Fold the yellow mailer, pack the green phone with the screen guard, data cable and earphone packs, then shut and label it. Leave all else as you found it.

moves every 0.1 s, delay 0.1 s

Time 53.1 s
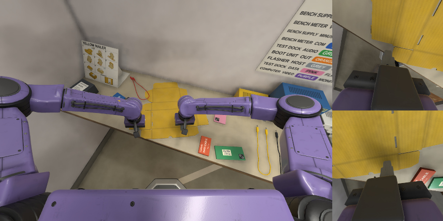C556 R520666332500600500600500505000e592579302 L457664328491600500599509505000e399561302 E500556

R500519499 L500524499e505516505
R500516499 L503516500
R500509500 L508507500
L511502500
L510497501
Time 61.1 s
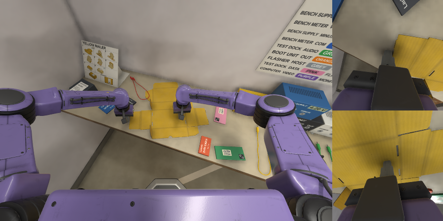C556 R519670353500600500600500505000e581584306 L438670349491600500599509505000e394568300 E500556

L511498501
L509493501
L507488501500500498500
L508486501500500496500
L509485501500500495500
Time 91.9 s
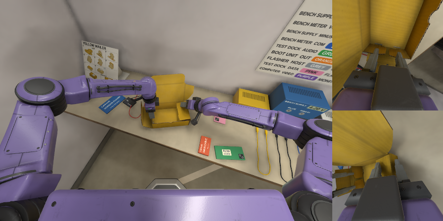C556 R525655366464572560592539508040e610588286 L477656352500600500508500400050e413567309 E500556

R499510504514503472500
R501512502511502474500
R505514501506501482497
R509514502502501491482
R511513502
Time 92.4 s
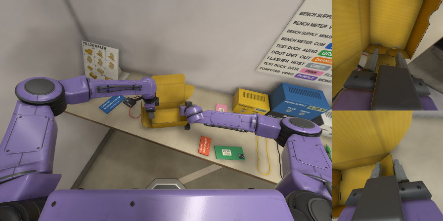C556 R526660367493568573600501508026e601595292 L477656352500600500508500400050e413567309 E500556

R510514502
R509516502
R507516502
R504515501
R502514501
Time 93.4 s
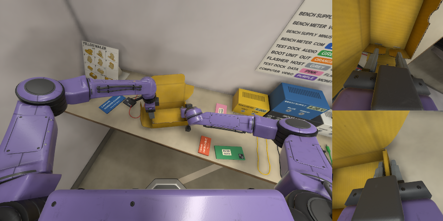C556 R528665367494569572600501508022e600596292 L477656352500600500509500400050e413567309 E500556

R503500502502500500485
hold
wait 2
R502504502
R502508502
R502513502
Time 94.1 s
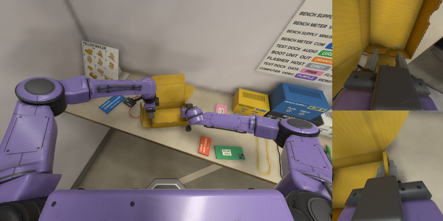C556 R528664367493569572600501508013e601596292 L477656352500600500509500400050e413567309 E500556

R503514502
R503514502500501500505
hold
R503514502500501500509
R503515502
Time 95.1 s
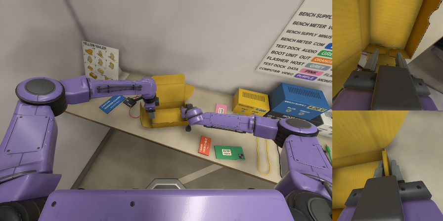C556 R528665367494570572600501508024e600596293 L477656353500600500509500400050e413567310 E500556

R502510503 L496452501500497499500e486476492
R502510503503500499504 L491455500499493499500
R503510503503500495500 L486469500497485497500
R504510503504500491500 L482484501495478496500
R504510503504500489500 L479496500494473495500
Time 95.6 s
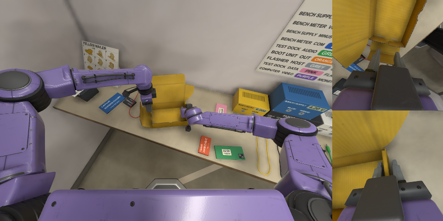C556 R528665367495570571600498508028e600596293 L474638352502600500517499401040e407558306 E500556

R504509503504500490500 L476501500495471495500e477500488
R501506503503501499500 L473503500495471495500
R499503502502501508500 L473503500495471494500
R498502502502501509500 L473504500495472494500
L473505500495472494500
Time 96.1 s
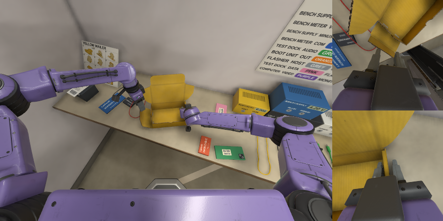C556 R528665367499570572599493508028e599596293 L462637350512599495558489420040e397557300 E500556

L476508501495472495500e480505486
L479512502495471495500e483507488
L484518503495471495500e487509491
L488522504495472494500e490509493
L492526505495472494500e493511496
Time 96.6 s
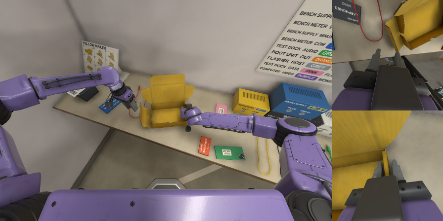C556 R528665367496569572600497508028e600596293 L452641351523597496587477456040e387559294 E500556

L495528506495472494500e496512499
Re500505498 L496530506496471495500e497512500
L497529506496473495500
L497520504498482497500
L499509502499492498500
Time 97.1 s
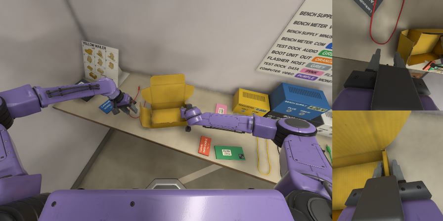C556 R528665367496569573600497508028e600597292 L449655353533594502594467504040e386565293 E500556

L500502501
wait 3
L500501501
hold
hold
L508502501504497494516
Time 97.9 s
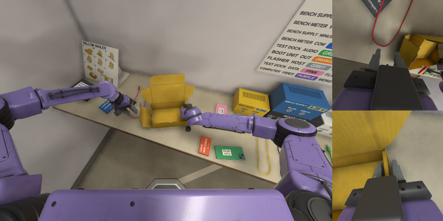C556 R528665367496569573600497508028e600597292 L449656353534594503594466507040e385565293 E500556

L516502500509495488500
L522501502513493485500
L525498506516491485504
L527497509517490486500e494506494
L528497511517490488500e502500502
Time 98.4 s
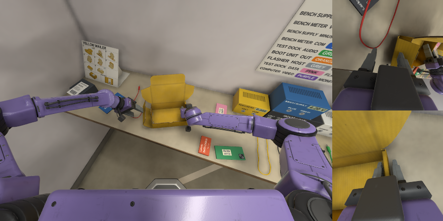C556 R528665367496569573600497508028e600597292 L457656355550584523585448509060e382567289 E500556

L526498510514491492500e509496509
L526499506511493496500e507502508
R502504502 L525499506509494500500e502517504
Re500503499 L526499508509493503500e502531503
L525498511510492505492
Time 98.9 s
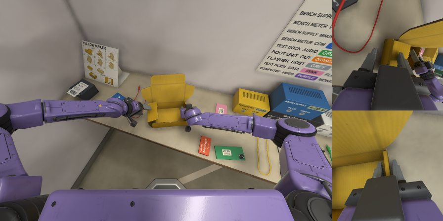C556 R528664367496569573600497508028e600596292 L469655358552573545579439507060e383569291 E500556

L523497512511492507500
L518497511511492510485
L512500509511492519500
L506504507511493527497
L504507505511494531500
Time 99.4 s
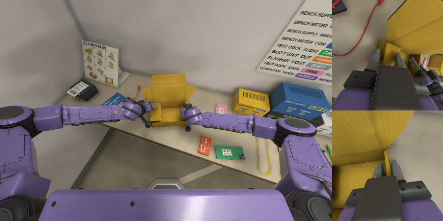C556 R528664367497569573600496508028e600597292 L477654362532571562588453508041e389580296 E500556

L502509504510496532500
L501511502507497531500
L499513501504498527497
L495514500502499518500e521508508
L491514499500500508484
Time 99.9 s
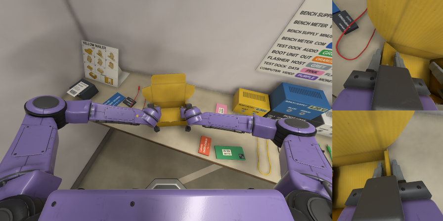C556 R528664367497569573600497508028e600597292 L478658363496568573599496509038e406582306 E500556

L490513499
L490513499
L492516500
L495516501
L497515501499499502500
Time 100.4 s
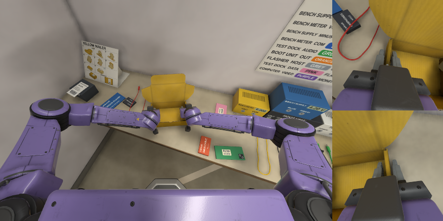C556 R528665367497569573600497508028e599597292 L475663363495568573600498509022e407585306 E500556

L498513501
L499514501
L500512502
L498505502
R501505501 L497500502
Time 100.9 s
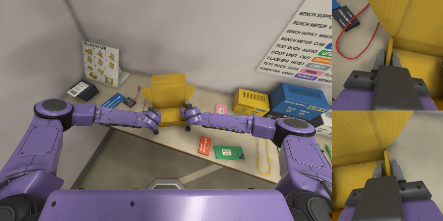C556 R528665367497569573600496508028e599597293 L476665363494570572600500509022e408586307 E500556

R502508502501499497500 L497499502
R502511503501498494500 L498500502502500501486
R503512503502498491500
R504511503502499491500 L499503502
R504511503502500493500 L499508503
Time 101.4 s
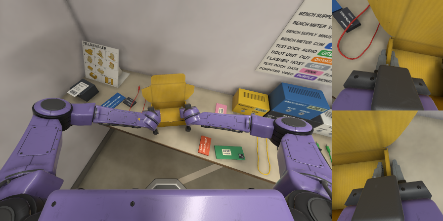C556 R528665368501569573599489510028e598597294 L476664363494569572600500509013e408585307 E500556

R503509503502500498500 L498513503501499500495
R500506503501500506500 L498514503
R499502503501500512540 L498514503501499500505
R499498503501500512540
R499496503501500509540 L498514502500499501509
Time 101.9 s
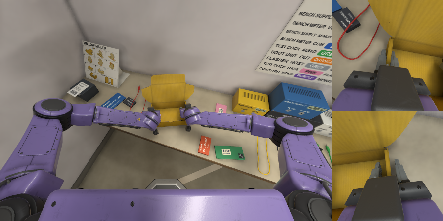C556 R528665368497569572599495510055e599596294 L476664363494568573600500509013e408586307 E500556

R500497503501500505520 L498515502
R500494500498500502500
R502478486490500499500 L498512503
R504458473483499497500e517473496 L498512503502499500510
R509446468482492496500
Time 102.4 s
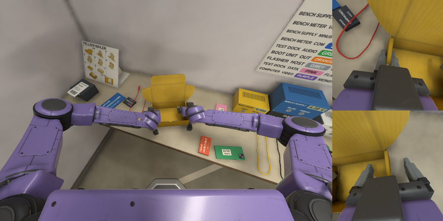C556 R528656363494575566600500510088e604591292 L476665363494570571600500509024e408586307 E500556

R516447468484483495497
R526462465489475495500
R535479460492470495500 L498510504503499502504
R543494453494467495500 L497510503502499507500
R547499450494467495500 L496510503502499511500
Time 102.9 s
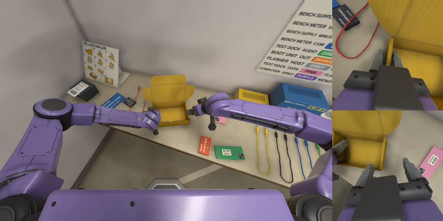C556 R541640344479586547588496547085e621578273 L476666362493570571600502509028e409586307 E500556

R549502447494467495500 L496510503502500513500e516509504
R550503446495467495500 L497509503502500510500e511509502
R550504446495466496500 L500505504503499500500
R550507446494466496500 L502502504504498492500
R548514447494465495500 L501501504504498492500
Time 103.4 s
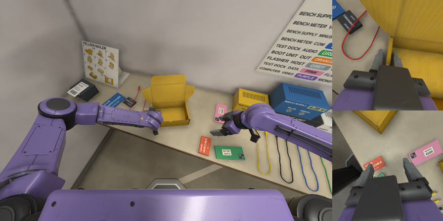C556 R564641318466591525552495585085e630573238 L475665362489570571599507508028e410586307 E500556

R545522449494465495500e497492456
R540531455495468496500e496493473 L499503503
R533534464495473497500
R520525479497483498500
R508512491
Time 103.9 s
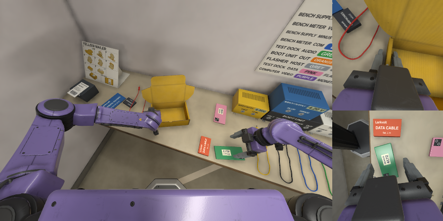C556 R580653299465594504510499599085e629571225 L475666362491569572600504509028e409586307 E500556

R501503499499498499500
hold
hold
R500517502 L500500505502501498540
R499532502 L501497507502502497540
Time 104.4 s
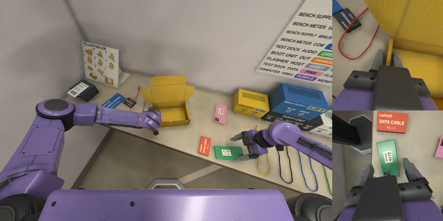C556 R581655298466594502507500600085e629571225 L475666362491569572600503509029e409586307 E500556

R499537502 L500497507502502497540
R499530501 L500495502499501499520
R499522500 L501479485491500499500
R500516499 L501459471484501499500e481472496
R500509499 L496444470480504499500e473464491
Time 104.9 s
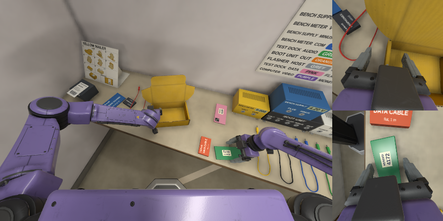C556 R580669298466594502507501600085e630574232 L476658359495575566600500507088e405580305 E500556

R500504499501500500473e500502500 L487443480479508501506e470463486
Re500497502 L468457499480513503500e466471478
L451476514482517504500e464484475
L439491525484518504500e465495473
R500498501 L436497530486517504500e475500479
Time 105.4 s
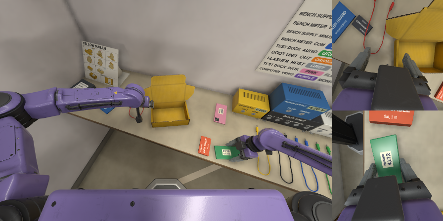C556 R580670298465594502506500600069e630573233 L460641359502591541599505485094e389569296 E500556

R500486501500499499500 L436500530487516504500e484502485
R499469501 L436500530487516504500e492503492
R495452503500498500500e499495489 L436502530487516504500e498505499
R488443508500498501500e499497489 L435505530487517504500e505508506
R474447517500497501500 L437514529486517504500e515510514
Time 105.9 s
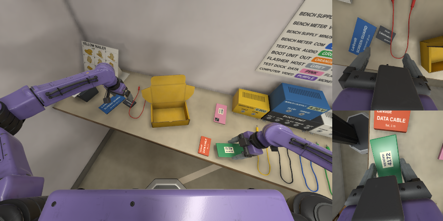C556 R578655299466594502505500600069e629572228 L430642374504598520591505459094e385571293 E500556

R462457526500497500500 L440522528486517504500e524515519
R451473533499497500500 L448530525488515505500e532520524
R446486537500497500500 L458533521490513504500
R443495538500498501500 L475525512494509503500
R442497538501498501500e483508571
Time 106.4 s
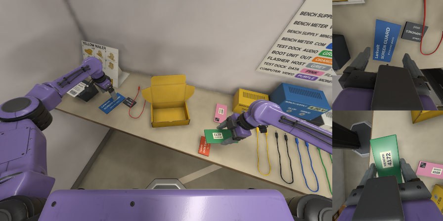C556 R560642312466594499500501600069e630574244 L409652384502600501580499440094e396578301 E500556

R442497537501498501500e476509569
R441497536501498500500e470509566
R441497537501498500500
R442498538501498501500
R442499539501498501500
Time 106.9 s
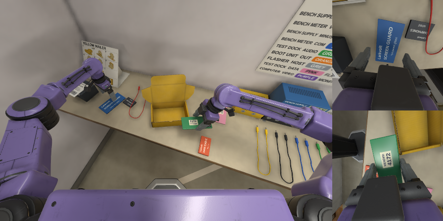C556 R533641330467594498497501600069e619577277 L407654384500600500579500438094e399580303 E500556

R443500539501498501500e452505547
R444504539501498500500e448508542
R448510539501498500500e446510536
R460520535e453513526
R474528528e464516516
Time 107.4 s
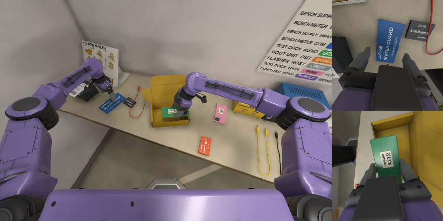C556 R507643348466594497493501600069e595579300 L408653384500600500579500438094e400580303 E500556

R488523517
hold
hold
hold
hold
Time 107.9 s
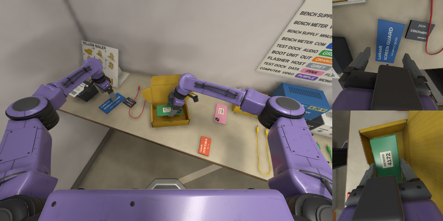C556 R502650354466594498493500600069e586584304 L407653384500600500579500438094e399580303 E500556

hold
hold
hold
R501499499 L500499499
R501499499
hold
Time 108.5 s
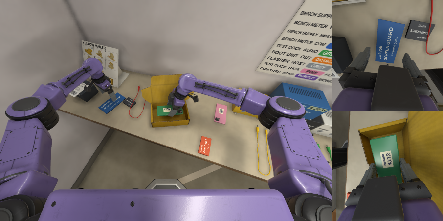C556 R503651354466594498493500600069e586584304 L407653384500600500579500438094e399580303 E500556

hold
R500518501 L499517498
R499535503500499500500 L498534497500499500500
R499541503e490522499 L498541497
R499534502 L499534500
R501526500 L499524500
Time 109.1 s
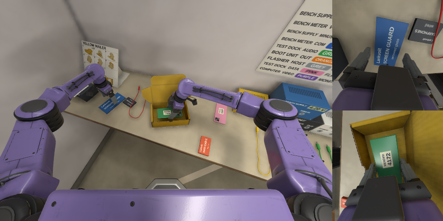C556 R503662355466594497492500600069e583590303 L407665383500600500579500439094e403585303 E500556

R501518499 L500517499
R500509499 L500509499
R500504499500500500510 L500504499500500500481
R500501500500500500507
R500500500
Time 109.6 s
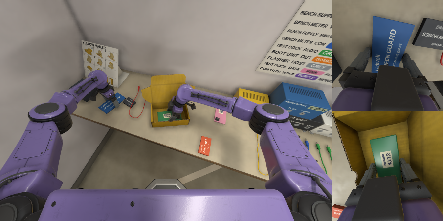C556 R503668355466594497492500600078e582592303 L407671383500600500579500439083e405588304 E500556

hold
R500495500
R501473499 L500500500500500500492
R503448497500500500497e514476501 L500498500
R509437491499503500500e523471497 L500486500500502500500
